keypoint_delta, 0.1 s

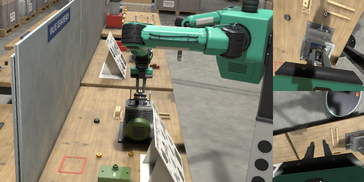R 290 609 2323, 0 100 -1, -5 -1 -100, 28. L 62 699 1974, 1 100 1, 100 -1 7, 20. Base. Camera 933, 2 34 94, 100 -6 0

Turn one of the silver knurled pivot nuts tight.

R500500500 L499500500479500496519499500 B500500500
